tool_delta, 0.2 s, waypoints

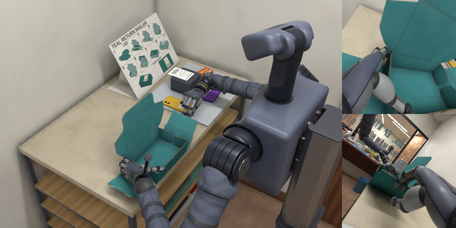R 81 1082 1304, -37 70 -61, -36 -72 -60, 22, tips 15 28 124, 24 65 125, 6 66 125, -10 40 66, -22 39 60. L -97 1108 1040, 41 49 77, 90 -8 -43, 96, tips 20 37 106, 21 -130 107, 4 -130 108, -12 -131 104, -31 -126 83. Base. Camera 1980, 0 64 77, 100 0 0

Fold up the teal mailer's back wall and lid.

R499499500500500500499t500500500i500500500m500500500r500499499l500500500 L490498506502499504500t489494504i500504503m500502502r500504505l502504505 B500500500
